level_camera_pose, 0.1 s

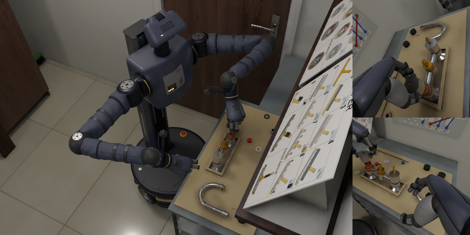R -48 1414 899, 16 87 47, 95 0 -32, 52, tips 15 13 124, 24 81 125, 6 80 125, -10 40 66, -21 40 59. L 157 1418 1088, 0 100 -1, -23 1 97, 34, tips 15 -21 124, 24 -70 126, 6 -70 125, -10 -43 56, -22 -42 51. Base. Camera 1556, -5 77 63, 100 7 0
R488853475516587547595500468052t500500500i500500500m500500500r500500500l500500500 L539855522500600499477501597034t500500500i500500500m500500500r500500500l500500500 B500500500

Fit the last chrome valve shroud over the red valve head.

Rr500500499 L539857522501600499477501597020t502481496i498511497m500507497
